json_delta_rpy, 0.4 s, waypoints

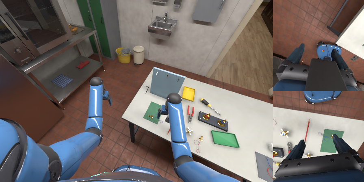R 491 -141 161, 0 0 -100, 0 100 0, 94. L 545 329 162, 0 0 -100, 0 -100 0, 94. Base. Camera 106 10 895, 62 10 -78, 15 -99 0

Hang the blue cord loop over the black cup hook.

{"right": {"position": {"x": 14.2, "y": 7.9, "z": -28.8}, "rotation": {"roll": 0.2, "pitch": -8.0, "yaw": 16.4}, "grip": 0.53}, "left": {"position": {"x": -0.1, "y": 1.0, "z": -0.3}, "rotation": {"roll": -0.1, "pitch": 0.0, "yaw": 0.0}}, "base": {"forward": 0.0, "left": -0.3, "turn_left": 0.0}}
